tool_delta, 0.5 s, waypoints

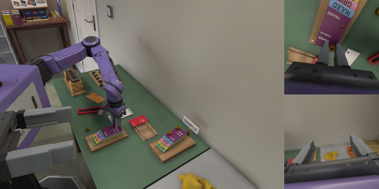R -112 219 198, 94 7 34, 35 -20 -91, 94. L -102 648 646, 0 100 0, -72 0 69, 19. Base. Camera 708, 2 59 81, 100 -4 0

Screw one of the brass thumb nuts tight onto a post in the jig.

R500500500 L500500501500500637494 B500500500
